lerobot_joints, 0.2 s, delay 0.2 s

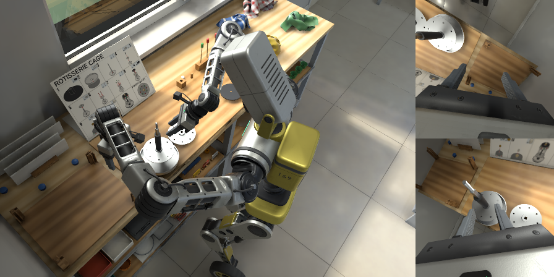R joints 112 19 -103 127 -118 69 -81, 389 34 229, 58 29 -77, 35 -93 -9, 44. L joints 135 46 -125 92 120 -89 36, 456 266 305, 0 0 -100, 0 100 0, 80. Torso joints 407. Base. Camera -8 722 1276, 19 -55 -81, -91 -42 7
{"right_j1.pos": 112.2, "right_j2.pos": 18.8, "right_j3.pos": -102.5, "right_j4.pos": 127.1, "right_j5.pos": -117.8, "right_j6.pos": 69.5, "right_j7.pos": -81.0, "right_grip.pos": 40, "left_j1.pos": 134.6, "left_j2.pos": 45.6, "left_j3.pos": -125.0, "left_j4.pos": 91.7, "left_j5.pos": 119.5, "left_j6.pos": -89.4, "left_j7.pos": 36.5, "left_grip.pos": 73, "t1.pos": 406.7, "forward.pos": 0.0, "left.pos": 0.0, "turn_left.pos": 0.0}

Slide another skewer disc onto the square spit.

{"right_j1.pos": 105.2, "right_j2.pos": 31.0, "right_j3.pos": -100.2, "right_j4.pos": 120.5, "right_j5.pos": -97.6, "right_j6.pos": 64.6, "right_j7.pos": -82.5, "right_grip.pos": 40, "left_j1.pos": 134.6, "left_j2.pos": 45.5, "left_j3.pos": -125.0, "left_j4.pos": 91.8, "left_j5.pos": 119.5, "left_j6.pos": -89.3, "left_j7.pos": 36.6, "left_grip.pos": 73, "t1.pos": 407.3, "forward.pos": 0.0, "left.pos": 0.0, "turn_left.pos": 0.0}
